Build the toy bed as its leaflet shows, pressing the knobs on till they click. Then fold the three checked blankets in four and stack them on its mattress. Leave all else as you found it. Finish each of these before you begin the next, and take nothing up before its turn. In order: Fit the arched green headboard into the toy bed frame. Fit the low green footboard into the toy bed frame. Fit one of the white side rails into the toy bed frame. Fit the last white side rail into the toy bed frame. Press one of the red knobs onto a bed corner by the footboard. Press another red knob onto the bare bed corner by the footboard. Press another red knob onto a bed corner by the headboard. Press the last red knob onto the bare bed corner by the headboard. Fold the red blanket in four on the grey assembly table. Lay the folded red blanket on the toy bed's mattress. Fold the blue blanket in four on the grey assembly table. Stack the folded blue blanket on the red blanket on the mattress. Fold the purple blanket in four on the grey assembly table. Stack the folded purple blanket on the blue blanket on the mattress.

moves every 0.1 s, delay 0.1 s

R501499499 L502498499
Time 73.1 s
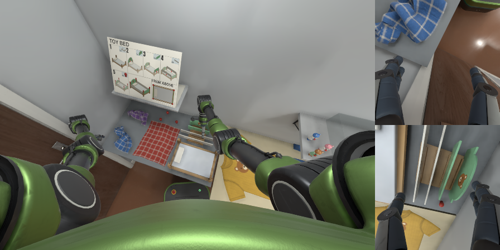C562 R532723364500600500494500600126t500425646i512574647m488574647e548637302 L351723327500600500506500400126t500575645i512426647m488426647e404629289

R501499498502499500500 L505498498500502500500
R502499497504499500500 L511497497500505500500
R503499496508497500500 L520495496500509500500
R504498495512496500500 L529493495500514500500
R505498492516495500500 L538491494500518500500
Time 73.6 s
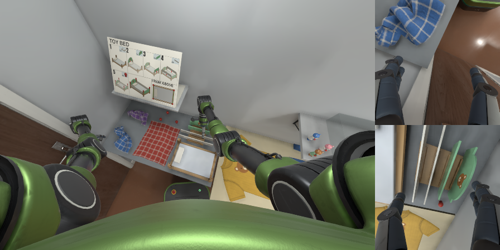C562 R529725365500600503493497600126t500425646i512574647m488574647e546641300 L350725327500600500502500400126t500575645i512426647m488426647e405634286

R506497490518493500500 L545490493500521500500
R508496487518490499500 L549489493500523500500
R509495483516487499500 L550489492500524500500
R511494479513484498500 L550489493500525500500
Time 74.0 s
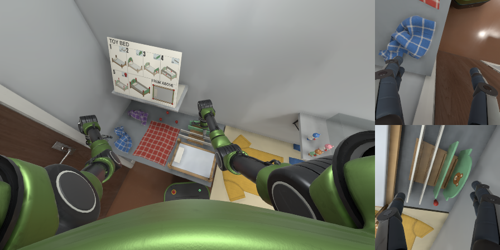C562 R533722362499598520486480597126t500425646i512574647m488574647e551647285 L365720326500600500482500402126t500575645i512426647m488426647e421643277

R513493475509481497500 L551490493500525500500
R514492473506479497500 L551490493500525500500
R515492471503478496500 L551490493500525500500
R515492470502478496500 L551491493500524500500
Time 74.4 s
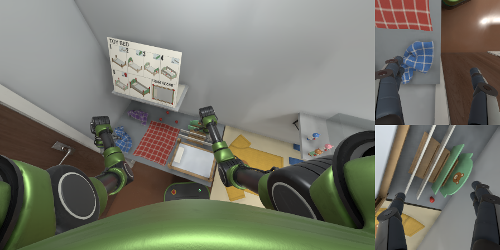C562 R536720356497595531468469590126t500425646i512574647m488574647e554652271 L380717324500600500456500410126t500575645i512426647m488426647e433650267

R515493470501478495500 L552492494500524500500
R514493469501479495500 L553493494500525500500
R514493469499479496500 L554494495500525500500
R514493468498479496500 L555494495500525499500
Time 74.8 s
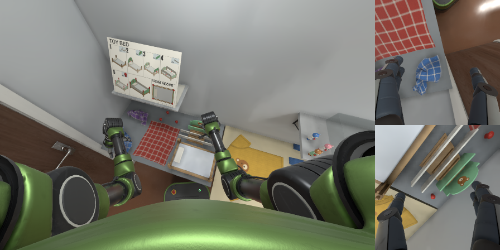C562 R540718348494595532447470579126t500425646i512574647m488574647e556654260 L396715323499600500435499424126t500575645i512426647m488426647e442653257

R514494467496479495500 L555495495500525499500
R514494467496480495500 L555495496500525499500
R513494467495480494500 L555496496501525500500
R513494466495480494500 L555496496501525500500
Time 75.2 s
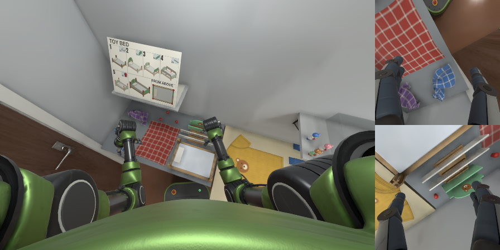C562 R544716338491596528429475566126t500425646i512574647m488574647e559655251 L412713322500600500417499444126t500575645i512426647m488426647e448655248

R513494466496480494500 L555496495500524499500
R513494466496480494500 L555495495500524499500
R513494466496480493500 L555495496500524499500
R513495466496480493500 L555496496500525499500
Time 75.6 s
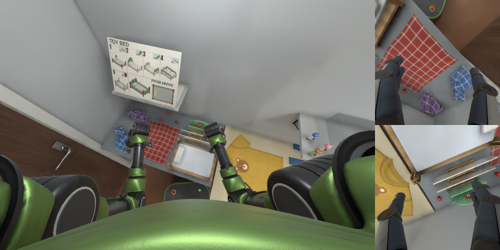C562 R548714328492597521416482551126t500425646i512574647m488574647e561654242 L429712321499600500405499468126t500575645i512426647m488426647e449655240

R513495466497480493500 L555496496500525499500
R513495466498480493500 L555496496500525499500
R513494466498480493500 L555496496500525499500
R512494468498481493500 L552496496500523500500
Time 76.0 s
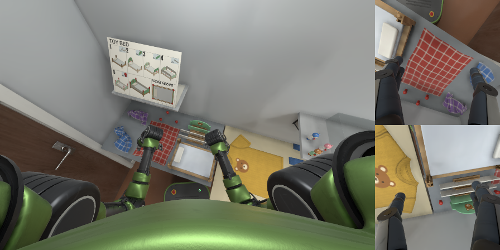C562 R552713318495599516406490532126t500425646i512574647m488574647e564653232 L446711320500600500400500493126t500575645i512426647m488426647e447654236

R511495471499483494500 L547496496500521500500
R508496476499486495500 L538497497500517499500
R506497481500489496500 L530497498500513499500
R504498488500493497500 L520498498500509499500
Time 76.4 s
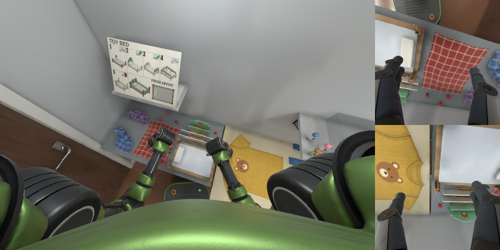C562 R556712309499599514401497513126t500425646i512574647m488574647e569650223 L461710319499600500401499517126t500575645i512426647m488426647e446654237

R502499493
R501499497
hold
hold
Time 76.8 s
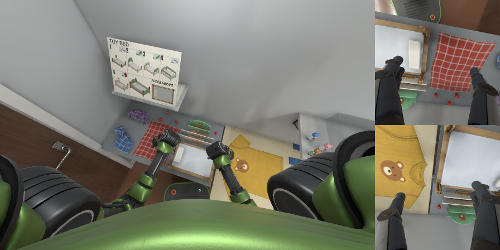C562 R557711306501599514400500507126t500425646i512574647m488574647e571649220 L466709319500600500403500524126t500575645i512426647m488426647e446654237

hold
hold
R500500498
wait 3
R500499499500499500500 L501500500t500499500i500501500m500501500
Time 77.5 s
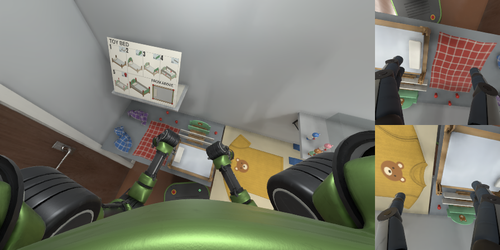C562 R557711306501599514400500507126t500425646i512574647m488574647e571649219 L466709319500600500403500525126t500575645i512426647m488426647e446654237

R501496498499497500500 L504500503500503500500t500491500i500509500m500509500
R502493497499494500500 L508500506500505500500t500488500i500512500m500512500
R504489496498490500500 L514500512500510500500i500508500m500508500
R506485494498486500500 L520500516500513500500t500490502i500507501m500507501
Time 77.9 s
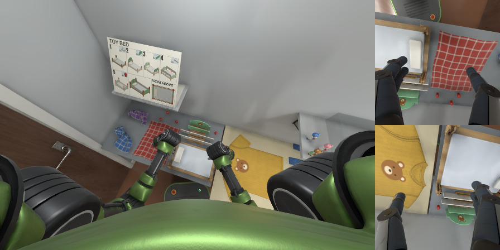C562 R557710305500599513400500504126t500425646i512574647m488574647e571649219 L467710320500600500404500527113t500566646i512436647m488436647e446654238

R508481493498482500500 L525501520500517500500t500498500i500502500m500502500
R509478492497480499500 L529500524501519500500t500488501i500510501m500510501
R509476492497478499500 L531501525500521500500t500473500i500521501m500521501
R509476492497478499500 L532500526501521499500t500495500i500504500m500504500
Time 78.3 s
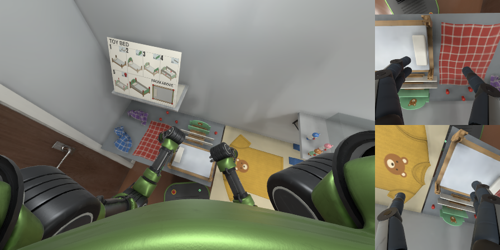C562 R559704303498599511401500486126t500425646i512574647m488574647e571647214 L475710326499600500410500544097t500556647i512443648m488443648e448655243

R509476492497477499500 L532501526500521499500t500510499i500493499m500493499
R509476492497477499500 L532500526500521499500t500518498
R509476492497477498500 L532500527500521500500
R509476491497477498500 L532500526501522500500
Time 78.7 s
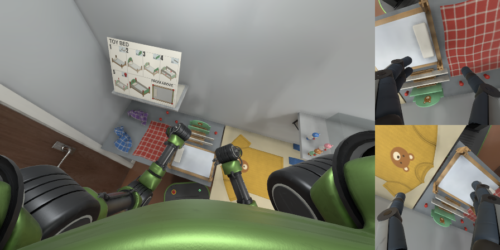C562 R562697301497600506407500462126t500425646i512574647m488574647e570645208 L485710335500600500422500563101t500559646i512441647m488441647e453654249

R509476492497478498500 L532501526501522500500
R509476491497478498500 L532501526501521499500
R508478492498480498500 L528501524500519499500
R506481493498482498500 L525500521500517500500
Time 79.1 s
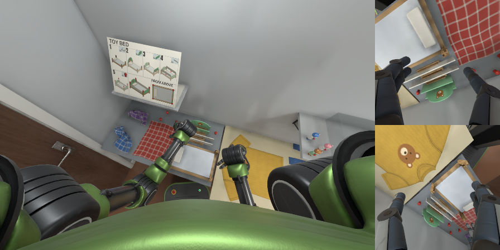C562 R565690299498600502419500441126t500425646i512574647m488574647e568642203 L495711343500600500438500579105t500562645i512440647m488440647e457653256

R505485494499486498500 L520499516500513500500
R504488496499489499500 L515499512501510500500
R502492497
L504500503
